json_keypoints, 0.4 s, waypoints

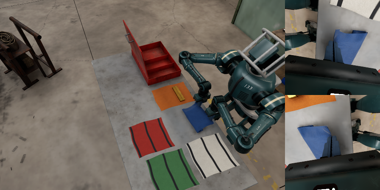R 311 -94 76, 0 -1 -100, -100 0 0, 2. L 299 44 81, -1 0 -100, 100 -2 -1, 2. Base. Camera 987 610 1319, -19 -59 -78, -94 34 -3
{"right": {"points": [311.3, -92.7, 196.3, 321.6, -93.6, 76.3, 299.9, -93.5, 76.4]}, "left": {"points": [299.4, 44.8, 201.2, 309.6, 44.1, 81.1, 288.0, 44.4, 81.2]}, "base": [0.0, 0.0, 0.000]}

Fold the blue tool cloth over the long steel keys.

{"right": {"points": [308.4, -92.7, 191.3, 318.7, -93.5, 71.3, 296.9, -93.4, 71.4]}, "left": {"points": [296.4, 44.6, 195.3, 305.7, 43.9, 75.2, 285.7, 44.2, 75.3]}, "base": [0.2, 0.2, 0.000]}
